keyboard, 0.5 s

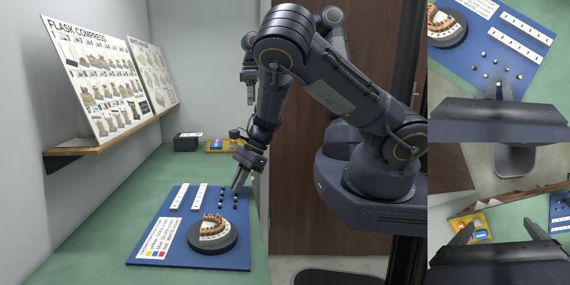R 150 109 1000, 0 100 0, -23 0 -97, 110. L 49 330 667, -47 87 -18, -36 0 93, 9. Camera 368, -1 27 96, 100 5 0

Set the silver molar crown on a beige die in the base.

L> a7 r28 s13 e3 x9
